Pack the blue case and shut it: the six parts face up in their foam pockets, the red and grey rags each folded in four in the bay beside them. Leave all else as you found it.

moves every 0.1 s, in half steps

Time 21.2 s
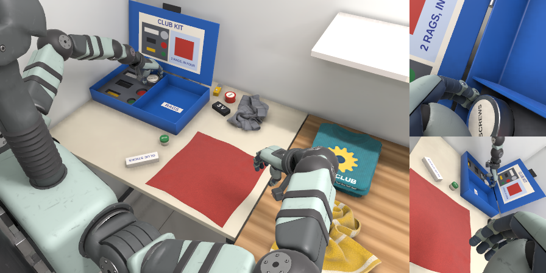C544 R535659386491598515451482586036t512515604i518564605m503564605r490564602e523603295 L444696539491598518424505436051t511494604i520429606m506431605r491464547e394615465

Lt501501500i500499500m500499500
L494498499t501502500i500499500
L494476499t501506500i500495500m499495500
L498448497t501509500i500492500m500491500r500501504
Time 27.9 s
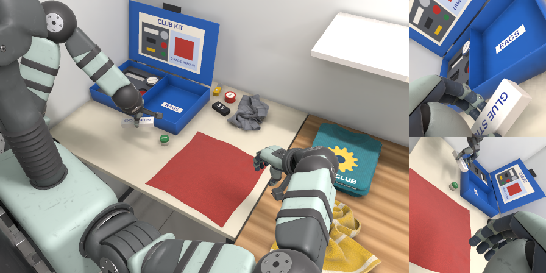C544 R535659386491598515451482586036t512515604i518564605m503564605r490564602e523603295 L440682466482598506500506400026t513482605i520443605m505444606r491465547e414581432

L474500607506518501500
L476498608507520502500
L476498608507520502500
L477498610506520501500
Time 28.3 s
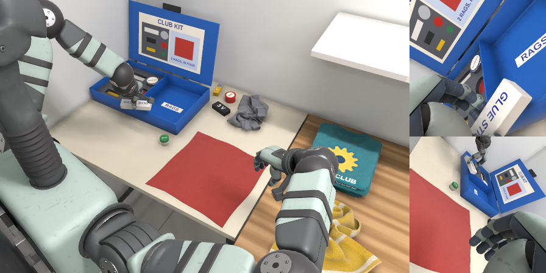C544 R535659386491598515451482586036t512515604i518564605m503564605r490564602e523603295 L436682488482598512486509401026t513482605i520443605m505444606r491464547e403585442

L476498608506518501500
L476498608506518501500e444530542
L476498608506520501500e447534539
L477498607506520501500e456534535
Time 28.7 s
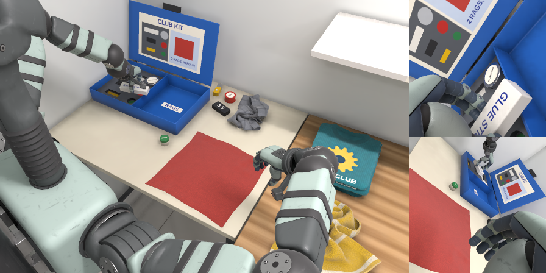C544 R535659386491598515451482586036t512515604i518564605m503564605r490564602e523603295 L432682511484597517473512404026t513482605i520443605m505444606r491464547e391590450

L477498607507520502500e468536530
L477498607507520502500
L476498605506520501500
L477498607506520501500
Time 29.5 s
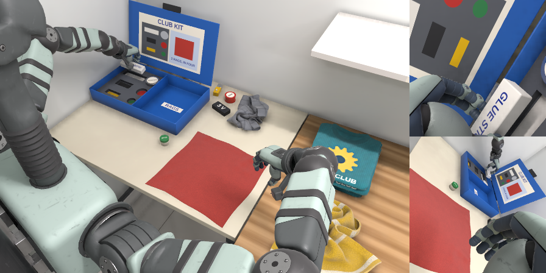C544 R535659386491598515451483586036t512515604i518564605m503564605r490564602e523603295 L424686551488596526450516415026t513482605i520443605m505444606r491464547e387609463

L496542514
L499526498
hold
hold
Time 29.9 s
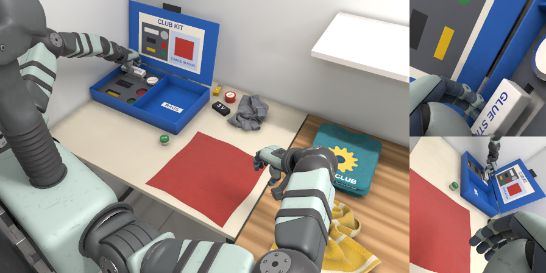C544 R535659386491598515451483586036t512515604i518564605m503564605r490564602e523603295 L424691552488596527450517415026t513482605i520443605m505444606r491464547e388613464

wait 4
L500496497
hold
L500498497
hold
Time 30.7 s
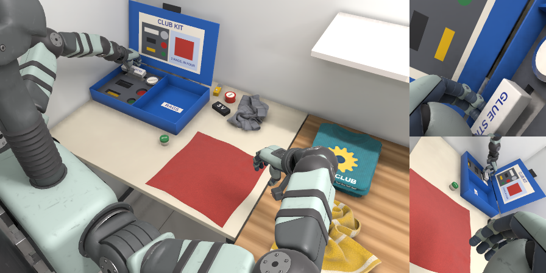C544 R535659386491598515451483586036t512515604i518564605m503564605r490564602e523603295 L424691552488596527450517415026t513482605i520443605m505444606r491464547e388613464

hold
L496504501493504501500
L494512502487508503500
L494514502490508500500
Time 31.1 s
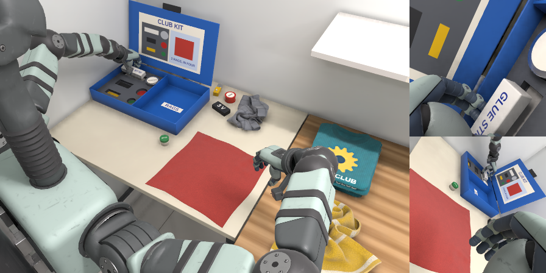C544 R535659386491598515451483586036t512515604i518564605m503564605r490564602e523603295 L424693552488597521447512416026t513482605i520443605m505444606r491464547e388615465

L499512498
L501506492
L504502486
L500500490496500495500t499489498m500505499r500499500
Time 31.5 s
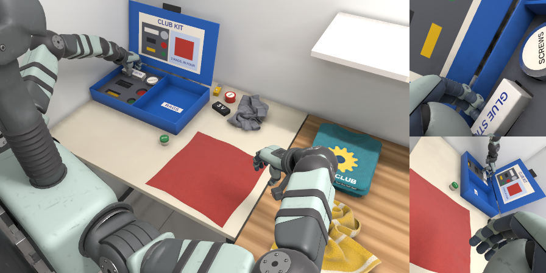C544 R535659386491598515451483586036t512515604i518564605m503564605r490564602e523603295 L424694551489597521446512417026t513482605i520443605m505444606r491464547e388616465

L496504495493500491500
L494504502486500496500
L497504505484500505500
L501504504480500510500
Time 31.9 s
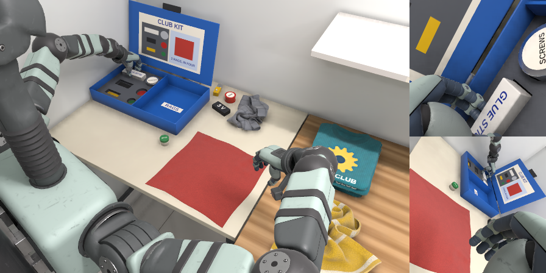C544 R535659386491598515451483586036t512515604i518564605m503564605r490564602e523603295 L424696551490599511446504416025t513481605i520443606m505443606r491464547e389618466

L502504506481500512500
L499504506488500507500
hold
hold
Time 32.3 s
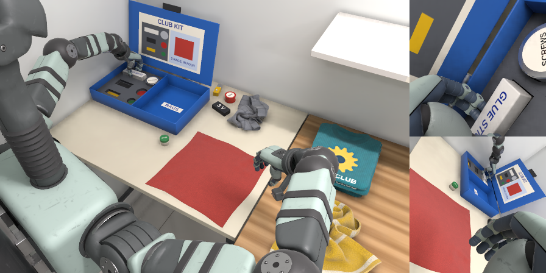C544 R535659386491598515451482586036t512515604i518564605m503564605r490564602e523603295 L424696552486599503446495416025t513481605i520443605m505443606r491464547e394623467

hold
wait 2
Lt500492498i500504499m500504498
Lt500497500i500501500m500502500
L497500500t500501500i500499500m500499500
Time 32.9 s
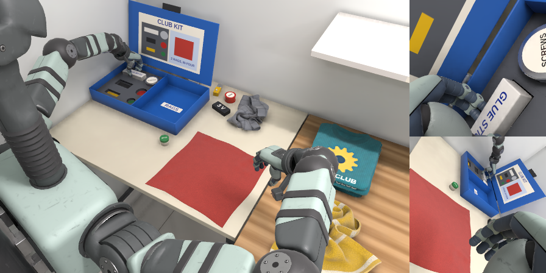C544 R535659386491598515451482586036t512515604i518564605m503564605r490564602e523603295 L424696552486599503446495416026t513482605i520443605m505443606r491464547e394623467

L499498498
L499498498i500498500m500499500
L499492498t500501500i500498500m500499500
L499470498t500503500i500496500m500497500
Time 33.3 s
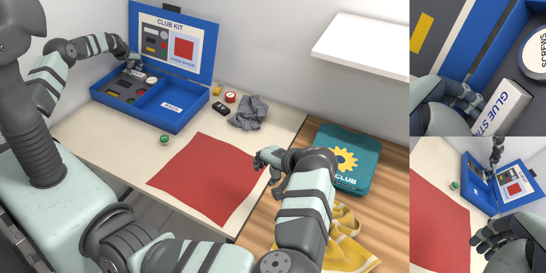C544 R535659386491598515451483586036t512515604i518564605m503564605r490564602e523603295 L424696552486599503446495416029t513483605i520441605m505442606r491464547e394622467

L501446494t500506499i500493500m500492499r500501502
L509428475500504500500t500504499r500502505
L519426452500510500500t500501500i500497500m500496499r500502505
L529452427503514500500r500502505
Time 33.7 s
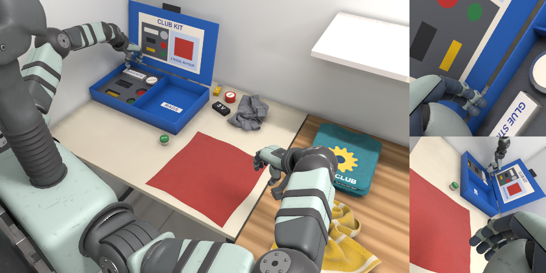C544 R535659386491598515451483586036t512515604i518564605m503564605r490564602e523603295 L426683548486599504443495418041t513488604i520435605m505435605r492466551e392611463

L537484408503518500500r500501504
L541502399502520499500t500499500r500500503e469450473
L542506398500520500500e473462478
L542506398500520500500e480466478
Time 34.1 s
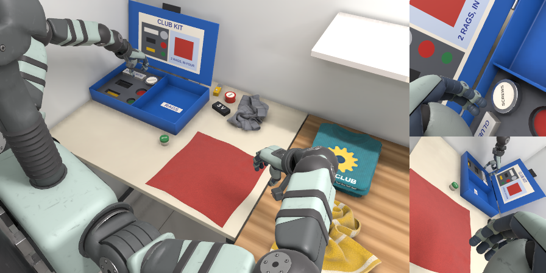C544 R535659386491598515451483586036t512515604i518564605m503564605r490564602e523603295 L434682529487599508433497426039t513487605i520435605m505435605r492466555e385599457

L542504398502520499500
L542504395500522497500
L542504398499520498500
L542506398500520500500
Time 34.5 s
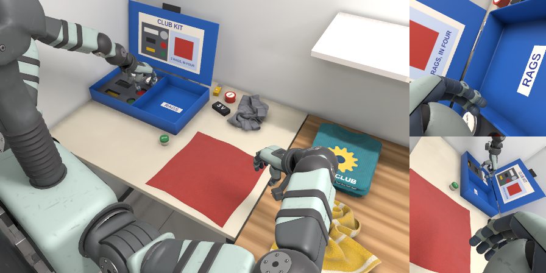C544 R535659386491598515451483586036t512515604i518564605m503564605r490564602e523603295 L443683508489599510423498437039t513487605i520435605m505435605r492466555e383593453

L541506399502520499500
L541504399502520499500
L541504399502520499500
L541504399502520499500
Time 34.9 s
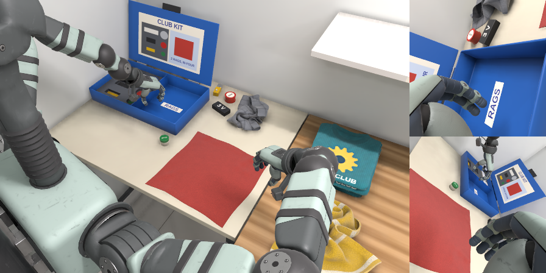C544 R535659386491598515451483586036t512515604i518564605m503564605r490564602e523603295 L452684487491599514414499448039t513487605i520435605m505435605r492466555e386588449

L541504397502520499500
L541504399502520499500e533490487
L537506405500520500500e536492487
L529504424499516498500
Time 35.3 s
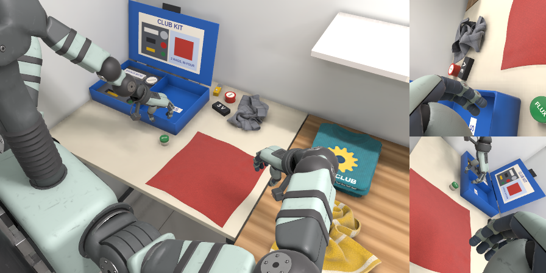C544 R535659386491598515451482586036t512515604i518564605m503564605r490564602e523603295 L460685467493598516408500461039t513487605i520435605m505435605r492466555e393585445

L521502443499512498500
L511502469
L503500490500502500500
L497500500
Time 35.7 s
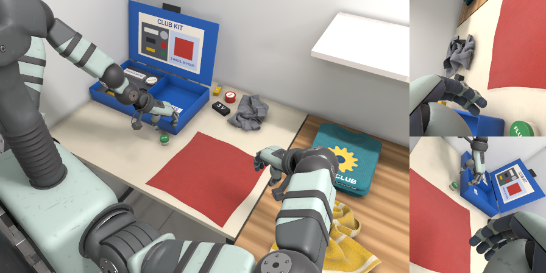C544 R535659385491598515451482586036t512515604i518564605m503564605r490564602e523603295 L464686459494598516406500466039t513487605i520435605m505435605r492466555e397584443

hold
L497502500t500502500i500498500m500498500
L493520501t500503500i500496500m500497500
L488542501i500497500m500497500
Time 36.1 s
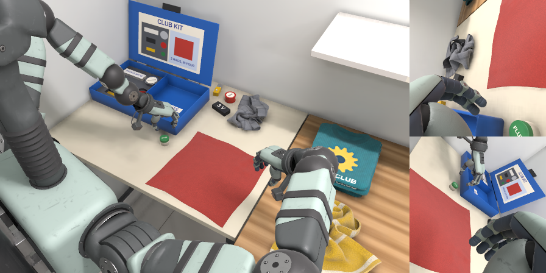C544 R535659385491598515451482586036t512515604i518564605m503564605r490564602e523603295 L463687459494598516406500466042t513488605i520433605m505433605r492466555e398585444

L488554501
L491554502t500501500
L494546502
L496536501
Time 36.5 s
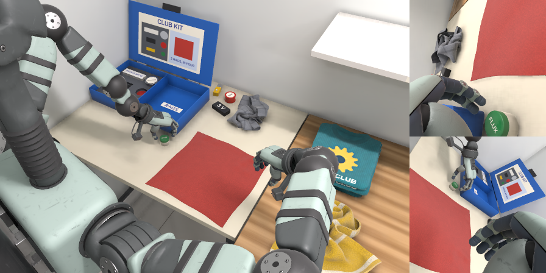C544 R535659386491598515451482586036t512515604i518564605m503564605r490564602e523603295 L462698460494599516406500466045t513489605i520432605m505432605r492466555e402592450

L497520500
L497506500
hold
hold
hold
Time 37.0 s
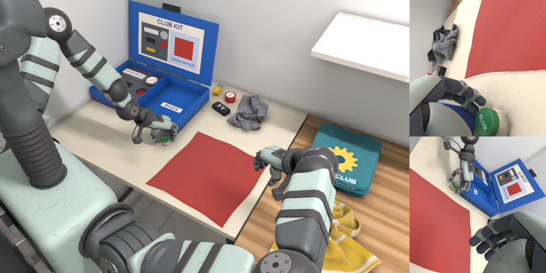C544 R535659386491598515451482586036t512515604i518564605m503564605r490564602e523603295 L462701460495599516406500466045t513490605i520432605m505432605r492466555e403594451

L499500498
Lt500496500i500503500m500503500
Lt500493500i500507500m500507500
Lt500490500i500510500m500510500
Lt500489500i500511500m500511500
Li500508500m500508500
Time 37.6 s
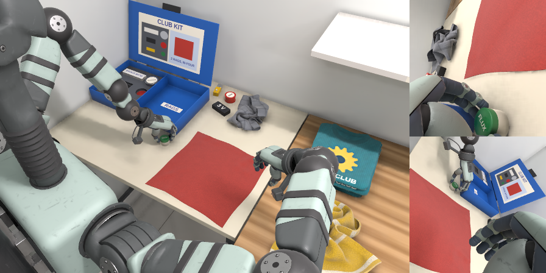C544 R535659386491598515451482586036t512515604i518564605m503564605r490564602e523603295 L462701459495599516406500466028t513481605i520441606m505441605r492466555e403594451

Lt500497499i500501499m500500499
Lt501492497i499502498m500501498r500500498
Lt501490497m500502498
Lt501489498i499506499m500505499r500500498
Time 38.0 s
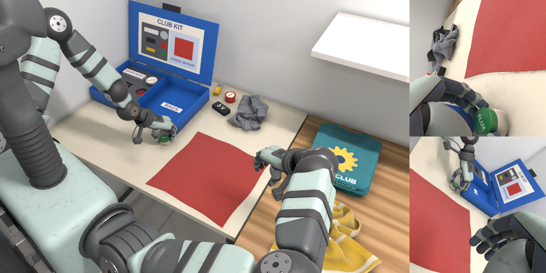C544 R535659386491598515451482586036t512515604i518564605m503564605r490564602e523603295 L462701459495599516406500466026t513480604i520441605m505441605r492466554e403594451

Lt501491498r500500498
Lr500500498
Lr500500498
hold
Lr500500498
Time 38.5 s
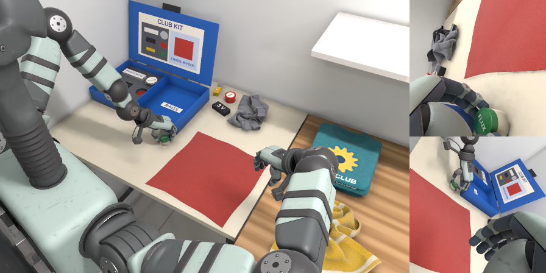C544 R535659386491598515451482586036t512515604i518564605m503564605r490564602e523603295 L462701459495599516406500466026t513480604i520441605m505442605r492466550e403594451

hold
L496498501
Lr500499498
hold
hold
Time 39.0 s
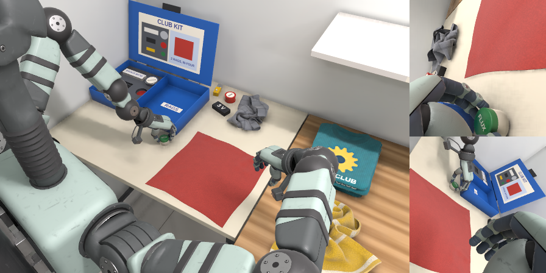C544 R535659386491598515451482586036t512515604i518564605m503564605r490564602e523603295 L462701460495599516406500466026t513480604i520441605m505442605r492465548e403594451

L500474500502492499500
L498446501502484496500t500490498r500499499
L494420502505474493500
L486414511507468492500
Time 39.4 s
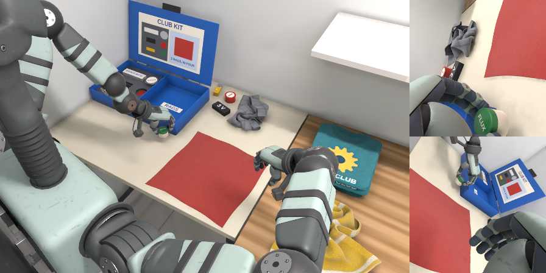C544 R535659386491598515451482586036t512515604i518564605m503564605r490564602e523603295 L461689461495598518411504454026t512480604i520442605m505442605r492464547e401586445

L473428531508466494500
L461452554506466495500
L447476575505464493500
L438492587507466492500
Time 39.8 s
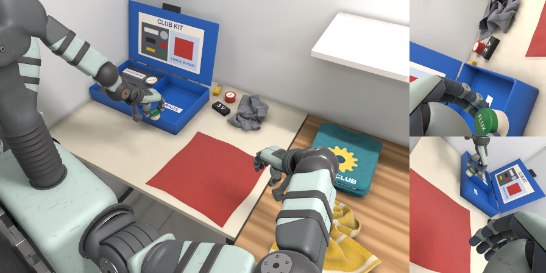C544 R535659385491598515451482586036t512515604i518564605m503564605r490564602e523603295 L453680473495598521426511433026t512480604i520442605m505442605r492464547e396580438

L435500589508466494500e465516527
L436500586506468495500e470518526
L437500585506468495500e474518523
L438500587508466494500
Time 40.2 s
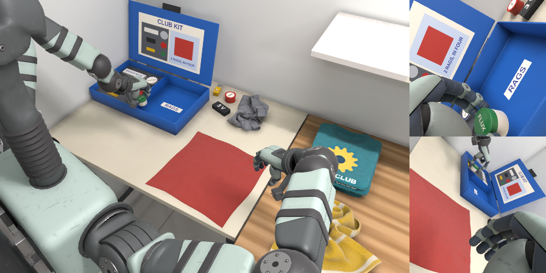C544 R535659386491598515451482586036t512515604i518564605m503564605r490564602e523603295 L440681491493597525444517419026t512480604i520442605m505442605r492464547e388583443

L437500588508466494500
L439502584508468494500
L451518567505474493500
L464534548505480496500
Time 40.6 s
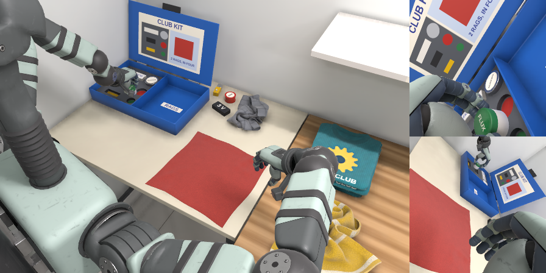C544 R535659386491598515451482586036t512515604i518564605m503564605r490564602e523603295 L429683507492596527463522410026t512480604i520442605m505442605r492464547e385587448

L480542526
L491542507
L497526500
Lt502490498
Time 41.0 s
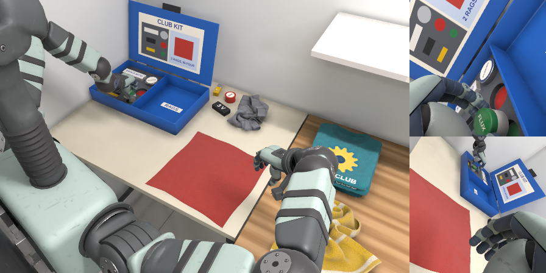C544 R535659386491598515451483586036t512515604i518564605m503564605r490564602e523603295 L427690509492596528466523409026t512480604i520442605m505442605r492464547e388593452

hold
hold
hold
hold
L492508499
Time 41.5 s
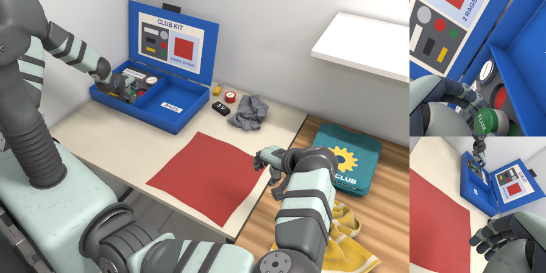C544 R535659386491598515451482586036t512515604i518564605m503564605r490564602e523603295 L427690509492596528465524409026t513480604i520442605m505442605r492464547e388593452

L486514498
L489518499
L494512499
L498508497
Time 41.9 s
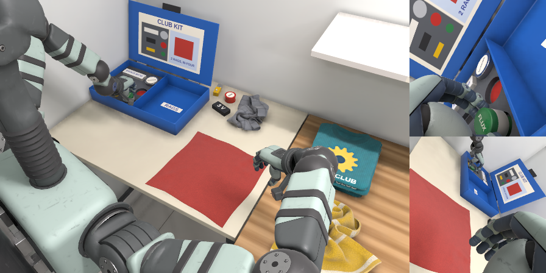C544 R535659386491598515451483586036t512515604i518564605m503564605r490564602e523603295 L425693509492596528465523409026t513480604i520442605m505442605r492464547e387594454

L497502492
L498500494496500501500
L499500498490500503500
L501502504484500505500
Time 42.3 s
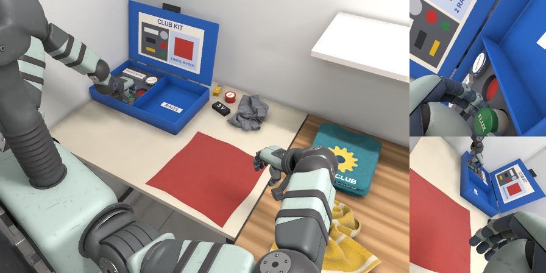C544 R535659386491598515451483586036t512515604i518564605m503564605r490564602e523603295 L425694508490597523465519408026t513480604i520441605m505442605r492464547e387594454

L502502506478500507500
L501504507476500509500
L501504507479500509500
L501504504487500506500
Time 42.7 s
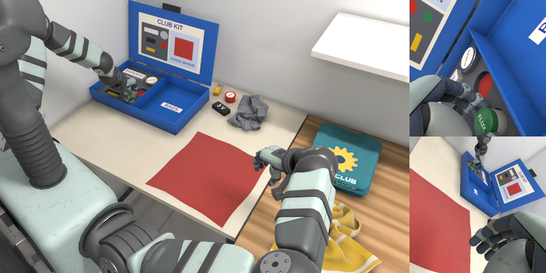C544 R535659386491598515451483586036t512515604i518564605m503564605r490564602e523603295 L426695510485598508465502406026t513480604i520441605m505442605r492464547e389594454

L500504503
hold
Lt500490498
hold
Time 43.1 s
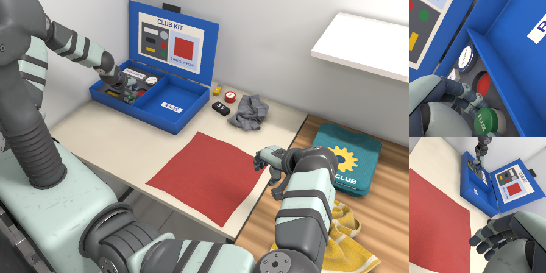C544 R535659386491598515451483586036t512515604i518564605m503564605r490564602e523603295 L426696510484599507465501406026t513480604i520441605m505442605r492464547e389595454

hold
L499498498t500495499i500503499m500502499
Lt501500500i500500501m500501500
L499496498i500499500m500499500
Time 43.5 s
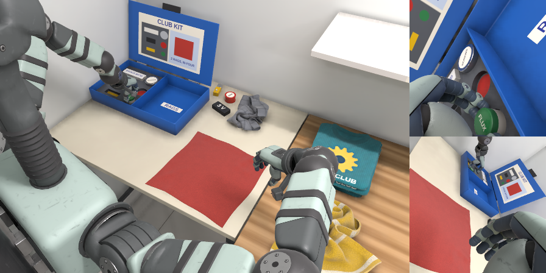C544 R535659386491598515451482586036t512515604i518564605m503564605r490564602e523603295 L426696510484599507465501406028t513481604i520441606m505441605r492464547e389595454

Lt500501500
L499496498i500499500m500499500
L499492498t500501500i500499500m500498500
L499470498t500505500i500495500m500495500
